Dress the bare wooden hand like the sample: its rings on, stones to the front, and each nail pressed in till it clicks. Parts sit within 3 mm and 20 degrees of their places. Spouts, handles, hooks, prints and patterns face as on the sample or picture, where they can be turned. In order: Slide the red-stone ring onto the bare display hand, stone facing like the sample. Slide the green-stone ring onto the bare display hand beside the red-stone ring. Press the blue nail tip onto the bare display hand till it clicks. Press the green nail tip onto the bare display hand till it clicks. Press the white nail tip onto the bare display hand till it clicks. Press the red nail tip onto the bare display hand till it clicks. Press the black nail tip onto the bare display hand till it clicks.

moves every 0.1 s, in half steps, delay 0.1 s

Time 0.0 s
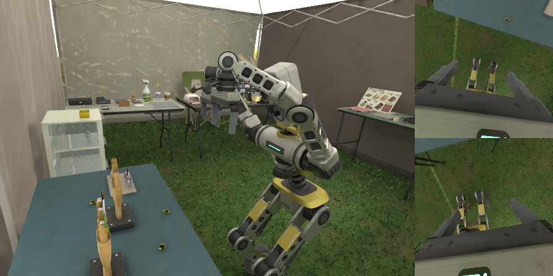C519 R507574532500600500454500589110e531541597 L517558451500600500454500589110e580538449

hold
R500496500 L500496500
R500484500e500484500 L500484500e500484500
R500468500e500466500 L500468500e501466498
R500454500e500458500 L500454500e497458501
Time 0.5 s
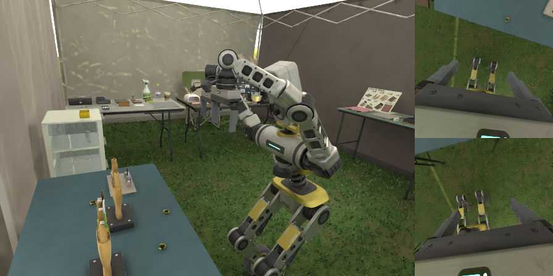C519 R507570532500600500454500589110e532537597 L517554451500600500454500589110e580534450

R500448500e501456496 L500446500e495456519
R500454500e501456498 L500454500e499456515
R500458500e502460501 L500458500e500458504
R500460500e500460500 L498460499e500460500
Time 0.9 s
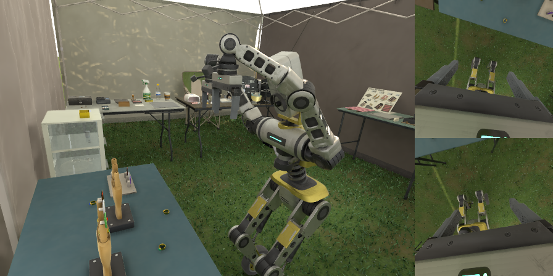C519 R507559532500600500454500589110e532527596 L517543451500600500454500589110e580525452

R500460500e500458500 L500458500e500458500
R500460500e500458500 L500460500e501458498
R500464500e499460502 L500464500e500462487
R500474500e497464503 L500476500e506462479
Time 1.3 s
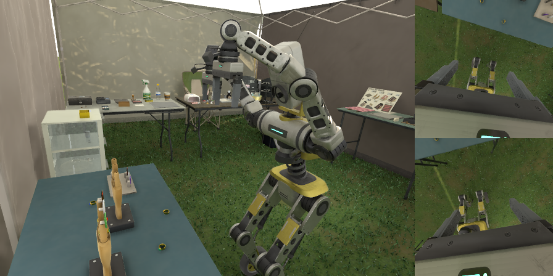C519 R507551532500600500454500589110e532518597 L517534451500600500454500589110e580516451

L500490500e507478488
hold
hold
L500498500
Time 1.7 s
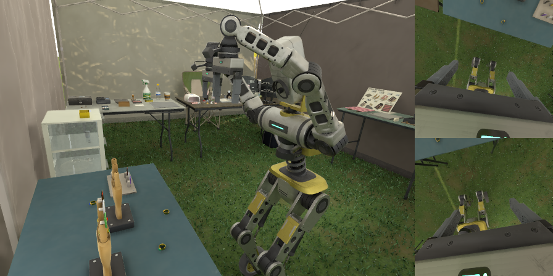C519 R507549532500600500454500589110e531516597 L517533451500600500454500589110e580513449

hold
hold
B507500502
B518500505
B531500508
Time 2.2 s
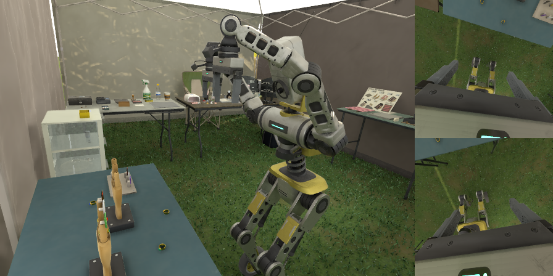C519 R506549531500600500453500588110e528516595 L516533450499600500453500588110e578513448

B542500511
B550501514
B556501516
B561501516
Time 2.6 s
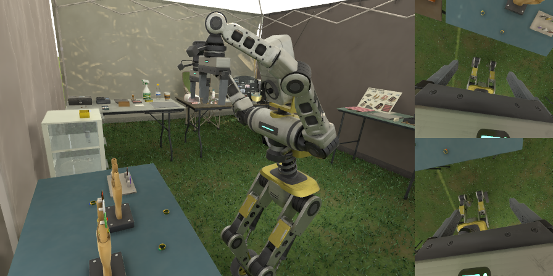C519 R488549518500600500450500587110e506516581 L501533437499600500450500587110e562513436

B562501516
R498500499 B560501516
B556501516
B549501514
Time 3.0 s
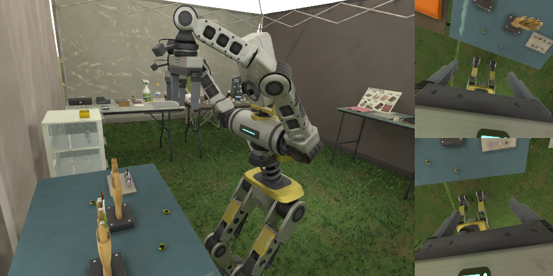C519 R465549499500600500446500584110e480516563 L481533418500600500446500584110e543513421

B539500511
B529500508
B517500505
hold
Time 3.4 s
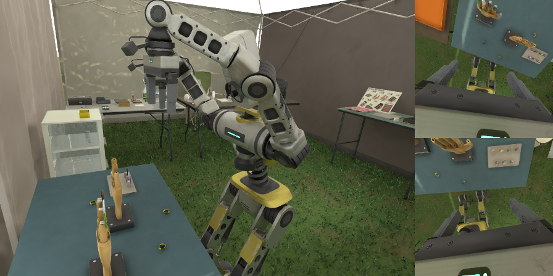C519 R451549486500600500443500582110e467516553 L470533407500600500443500582110e534513413

hold
hold
hold
hold
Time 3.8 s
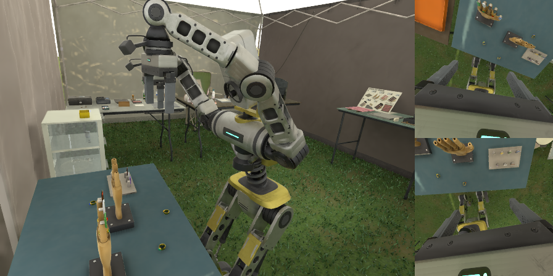C519 R451549486500600500443500582110e467516553 L471533407500600500443500582110e534513413

hold
hold
hold
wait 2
R500500500500500500460 L515498488500498500500
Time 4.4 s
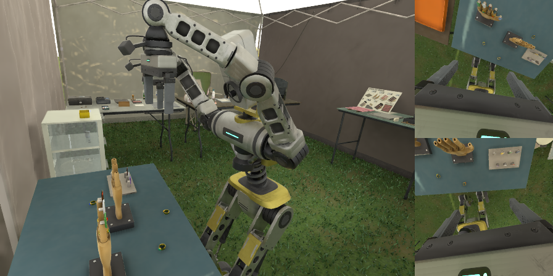C519 R451549486500600500443500582110e467516553 L471533407500600500443500582110e534513413

R500500500500500500460 L532498474500494500500
R501500498500500500460 L552496457500492500500
R500500500500500500470 L564494446500490500500e564492450
L572492440500488500500
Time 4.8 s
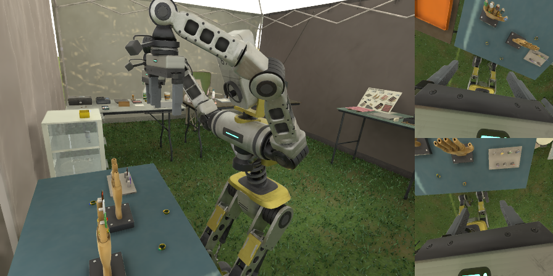C519 R451549486500600500443500582045e467516553 L479533399500600500439500579110e545510405

L574494439500486500500
L575496438500486500500
L575496438500488500500e565502471
L575496438500488500500e562500480
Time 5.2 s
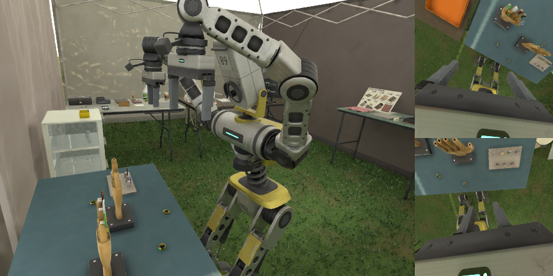C519 R451549486500600500443500582040e467516553 L496531386499600500431499573110e561511396

L574498439501488498500e558500488
L573502439499488497500e555500490
L568504443498488499500e551502493
L553508458500490500500e540506492
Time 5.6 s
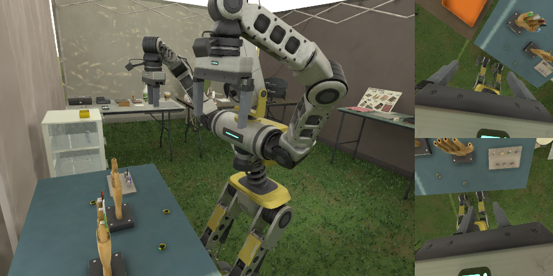C519 R451549486500600500443500582040e467516553 L512531372500600500425500566110e573511393

L535512471500494500500e529510488
L516508486e514508490
L505502496
hold
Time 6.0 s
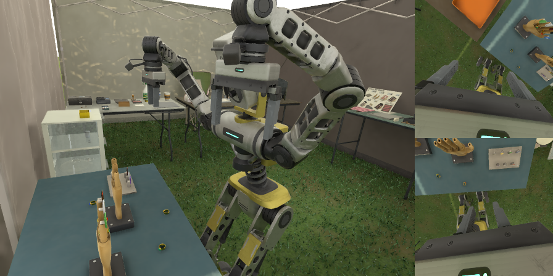C519 R451549486500600500443500582040e467516553 L519533367499600500422499563110e578513391

hold
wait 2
R497500505500502500500
R493500510499504502500
R490502515497506501500e508502515
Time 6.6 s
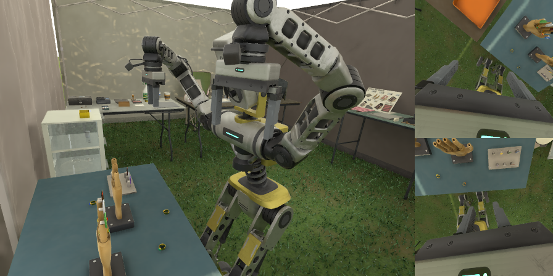C519 R450549487500600500444500583040e467516554 L519533367499600500423500563110e578513391

R487504520496508500500e510502521
R483504525496510500500e509506525
R480506530495512502500e510508528
R480508535495514502500e512510533
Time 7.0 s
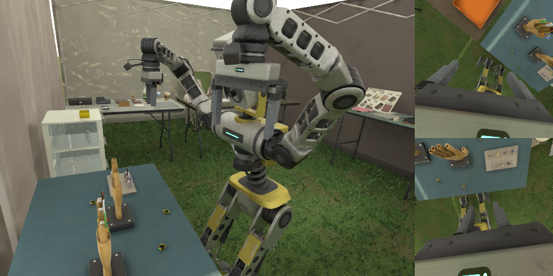C519 R446550493499600496451503587040e469517560 L519533367499600500423500563110e577513391

R478510538493516501500e512514538
R476514542492516498500e513518540
R477518544492516498500e516520542
R478522547490516497500e515524544
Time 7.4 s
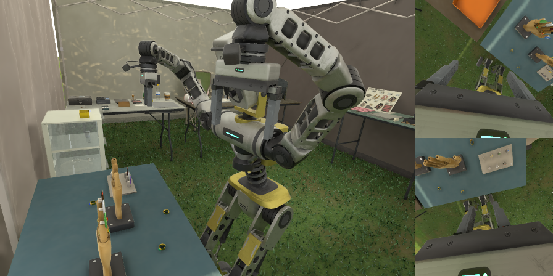C519 R441554502499600490462509592040e472521569 L519533367499600500423500563110e578513391

R479526545488516496500e514530546 L500500500
R480534546487516495500e514536548
R482540543488516494500e512542547
R487544538487514491500e509546543
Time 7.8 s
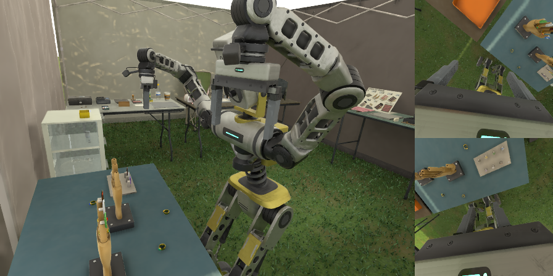C519 R437561512501598480474519595040e475529579 L519533367499600500423500563110e578512391

R491550531485512490500e508550540
R495556522485508490500e505554539
R498560512483506489500e499558533
R503562504484502487500e495560527
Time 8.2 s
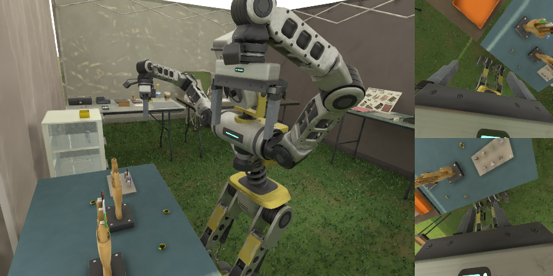C519 R436573517508594468483533593040e476542588 L519533367499600500423500563110e578512391

R506564492484500487500
R511564479482496486500e484566514
R517562468482494486500e478568507
R519560458486490488500e473564500
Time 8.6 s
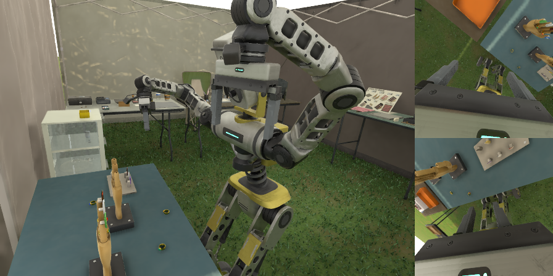C519 R438587513518588456485547587040e473557591 L519533367499600500423500563110e577512391

R521556450487486491500e467558490
R523550442487484491500e463556485
R526544437488482494500
R528540433492480498500e456546468 Le498500499
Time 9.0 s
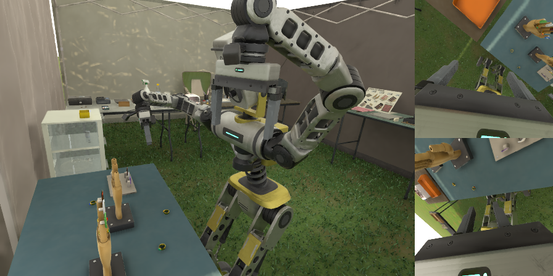C519 R443599500529581450478557579040e464569587 L519533367499600500423500563110e578512391

R532536431494478499500e452538462
R535530428496476503500e452524454 Le500498500
R539530434500476504500e452510450
R539524439501474507500e454504449
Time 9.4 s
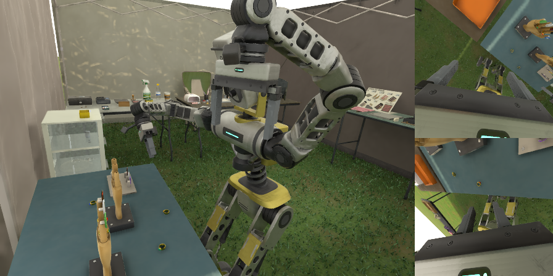C519 R451606485537581454463558573040e454575577 L519533367500600500423500563110e578512391

R538524445502474510500e458496447
R539524451502474513500e462486444
R537524459506474514500e465476446 Le502498501
R533524467508476515500e470470446 Le501500503
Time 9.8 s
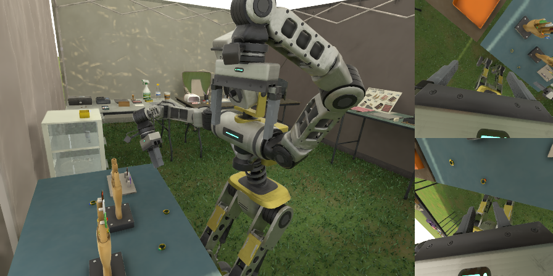C519 R460611474538585464444552565040e445572565 L519533367499600500422500563110e578512392

R526524475509478518500e477462450
R522522484510480519500e481460454
R514522490512482520500e485458456
R510522494512482520500e489454456
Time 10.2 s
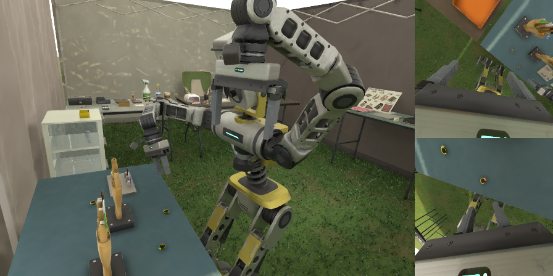C519 R465617469530593477428537558040e440563554 L519533367499600500423500563110e577512392

R504520500510484519500e495456461
R497518505510486519500e500456466
R494516508511488517500e501458467
R489514508511490517500e503458472
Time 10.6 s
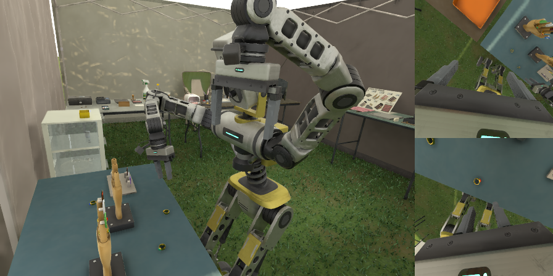C519 R464621470518598488417521552040e440553546 L519533367499600500423500563110e577512392

R488512510510492516500e506460476
R487510511510492516500e507464479
R485506512509494514500e507468486
R486504510507496513500e507472490
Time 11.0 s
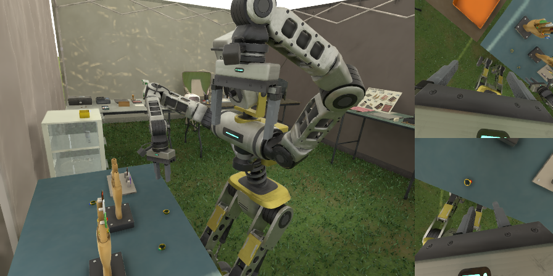C519 R461623473507600496413508548040e441545541 L519533367499600500423500563110e578512392

R488504510506496510500e506480489
R492504507505498507500e505484491
R494502503e505486496
R496500503501500503500
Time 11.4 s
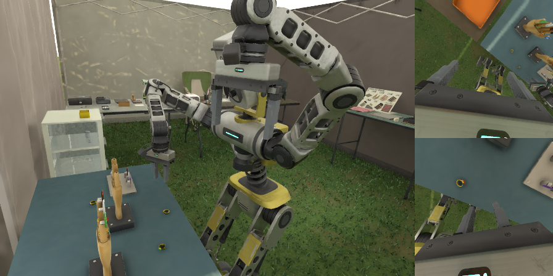C519 R459624474501600500411501546040e442542539 L519533367499600500423500563110e577512392

hold
hold
hold
R507506486
R514512469
